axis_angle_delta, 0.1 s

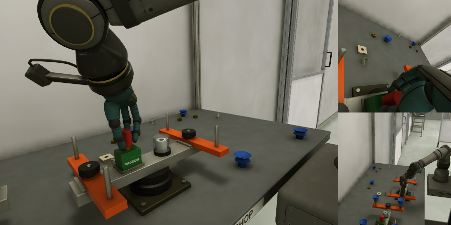R 371 360 119, -1 1 -100, 64 -77 -1, 22, tips 13 22 104, 18 56 105, 3 57 105. Base. Camera 58 506 247, 76 -61 -23, -63 -77 -6

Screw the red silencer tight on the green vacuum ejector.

position: -0.2 0.0 0.1; rotation: 0.00 -0.01 1.00 35.5; gripper: 2.8; thumb: 0.0 -0.3 0.0; index: -0.1 0.4 0.0; middle: 0.0 0.3 0.0
